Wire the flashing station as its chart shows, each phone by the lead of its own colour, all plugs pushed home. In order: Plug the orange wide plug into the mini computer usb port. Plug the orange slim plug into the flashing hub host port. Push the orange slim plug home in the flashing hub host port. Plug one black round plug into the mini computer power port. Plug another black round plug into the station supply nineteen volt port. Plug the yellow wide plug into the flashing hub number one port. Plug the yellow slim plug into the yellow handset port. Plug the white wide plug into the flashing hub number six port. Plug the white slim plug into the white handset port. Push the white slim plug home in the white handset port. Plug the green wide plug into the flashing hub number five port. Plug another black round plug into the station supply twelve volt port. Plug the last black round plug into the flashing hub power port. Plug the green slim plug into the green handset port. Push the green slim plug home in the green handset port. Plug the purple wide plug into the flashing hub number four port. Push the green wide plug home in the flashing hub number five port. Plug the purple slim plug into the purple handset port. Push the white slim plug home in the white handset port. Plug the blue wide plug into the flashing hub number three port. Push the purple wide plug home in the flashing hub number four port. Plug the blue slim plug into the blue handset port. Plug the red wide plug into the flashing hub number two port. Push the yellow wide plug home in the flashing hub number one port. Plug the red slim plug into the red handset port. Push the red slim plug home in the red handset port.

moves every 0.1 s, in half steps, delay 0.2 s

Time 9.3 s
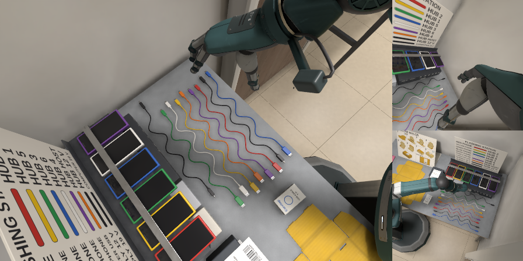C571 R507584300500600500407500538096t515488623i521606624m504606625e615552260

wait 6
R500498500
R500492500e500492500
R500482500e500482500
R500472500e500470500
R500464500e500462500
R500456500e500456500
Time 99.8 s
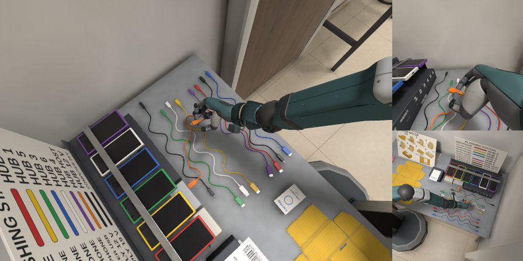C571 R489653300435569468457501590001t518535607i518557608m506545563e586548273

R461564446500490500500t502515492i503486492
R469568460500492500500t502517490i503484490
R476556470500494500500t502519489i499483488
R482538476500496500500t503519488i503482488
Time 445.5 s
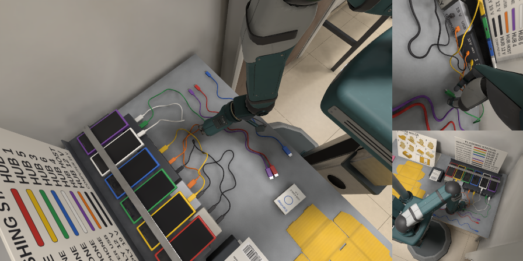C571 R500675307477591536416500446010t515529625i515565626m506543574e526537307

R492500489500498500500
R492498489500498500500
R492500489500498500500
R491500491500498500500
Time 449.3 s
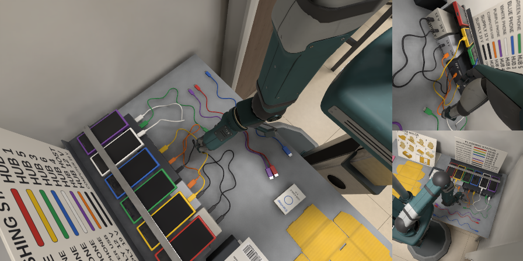C571 R499653289468589533428500430045t515504625i515583619m506543574e537517295

R502498495500498500500t501511486i502490499
Rt501511492i501495500
Rt501510497i501495500
Rt501511499i500496500
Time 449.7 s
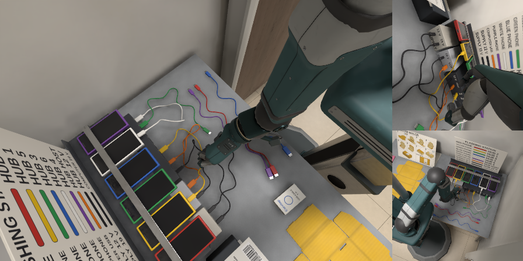C571 R499650281465589531434500425030t516513612i516573608m506543574e540514291

Rt500499499i500497499
Rt500500499i500498500
Rt500500499 B504500500
Rt500503500 B517500500
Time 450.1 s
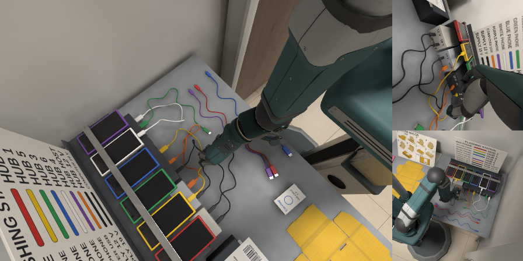C571 R499650281465588531434500425014t517526607i517566608m506543574e540514290

Rt501504500 B533500500
R496502505t501500500i500498499 B545500500
Rt500502499i500496498m500500499 B547500500
Rt500501500i500499499m500501500 B540500500
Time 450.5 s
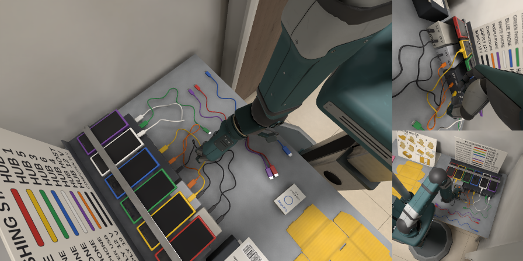C571 R496650285465588531434500425013t517526606i517565608m506543574e536514295

Rt500503499i500498499m500500499 B524500500
Rt500501501i499502501m500500501
Ri500502501
hold
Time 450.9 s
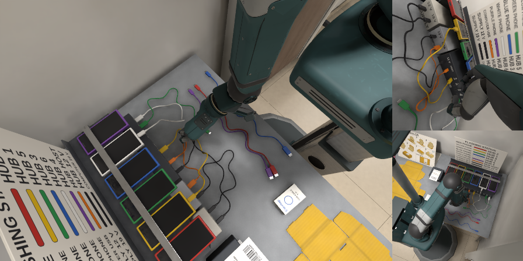C571 R485650298465589530434500425010t517528606i518563607m506544573e526514307

hold
hold
hold
hold
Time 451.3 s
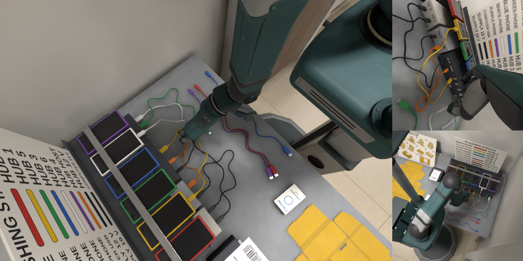C571 R485650298465588531434500425010t517529607i518565608m506543574e526514307

R509522513490516494500
R517542527481530486500
R523554533477538483500
R523554533475540484500
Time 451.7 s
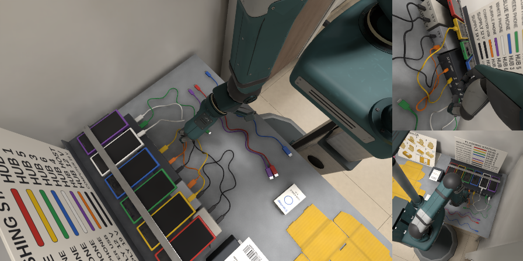C571 R486651298467590530432499427010t517529607i518565608m506543574e525515308

R523554533476540486500
R521552534476540486500
R523552533478540485500
R522548531479538486500
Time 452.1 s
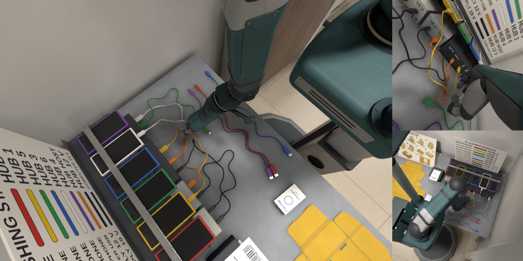C571 R491663305485597520414497449010t517529607i518565608m506543574e519524311

R514530522486526492500
R506512511
hold
hold
